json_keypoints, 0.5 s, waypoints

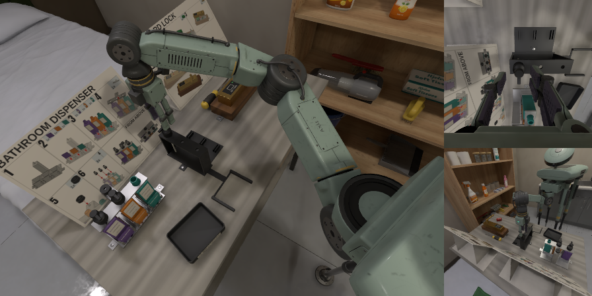R 773 166 973, 0 0 -100, -95 -32 1, 46. Base. Camera 258 271 1509, 48 -28 -83, -61 -79 -9
{"arm": {"points": [774.0, 166.7, 1092.9, 804.8, 177.0, 972.7, 742.1, 155.5, 973.1]}, "base": [0.0, 0.0, 0.000]}

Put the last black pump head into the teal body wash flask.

{"arm": {"points": [770.5, 168.3, 1037.8, 799.2, 178.3, 917.7, 740.6, 157.6, 918.0]}, "base": [0.0, -0.2, 0.000]}
